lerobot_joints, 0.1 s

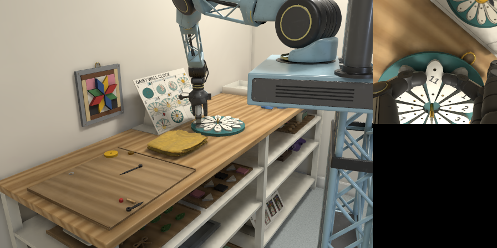R joints 25 75 -32 80 52 39 -6, 589 -548 31, 0 -4 -100, 30 -95 4, 27, tips 0 -27 158, 30 113 167, 0 23 161, -30 112 168. Torso joints 745. Base. Camera 4 1023 583, 37 -87 -32, -93 -38 -3
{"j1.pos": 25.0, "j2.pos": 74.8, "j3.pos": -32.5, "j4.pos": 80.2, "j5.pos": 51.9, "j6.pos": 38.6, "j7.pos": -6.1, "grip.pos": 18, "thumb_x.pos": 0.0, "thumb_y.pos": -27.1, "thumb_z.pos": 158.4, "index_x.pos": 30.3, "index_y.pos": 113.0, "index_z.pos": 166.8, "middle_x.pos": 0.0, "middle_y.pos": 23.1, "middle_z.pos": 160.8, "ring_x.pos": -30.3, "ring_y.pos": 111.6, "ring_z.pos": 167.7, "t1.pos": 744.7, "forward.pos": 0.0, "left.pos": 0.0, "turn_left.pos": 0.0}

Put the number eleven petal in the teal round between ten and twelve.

{"j1.pos": 25.5, "j2.pos": 75.1, "j3.pos": -32.3, "j4.pos": 79.6, "j5.pos": 51.7, "j6.pos": 39.6, "j7.pos": -6.1, "grip.pos": 8, "thumb_x.pos": 0.0, "thumb_y.pos": -20.0, "thumb_z.pos": 154.4, "index_x.pos": 30.3, "index_y.pos": 117.9, "index_z.pos": 162.9, "middle_x.pos": 0.0, "middle_y.pos": 10.6, "middle_z.pos": 154.9, "ring_x.pos": -30.3, "ring_y.pos": 117.2, "ring_z.pos": 164.0, "t1.pos": 744.5, "forward.pos": 0.0, "left.pos": 0.0, "turn_left.pos": 0.0}
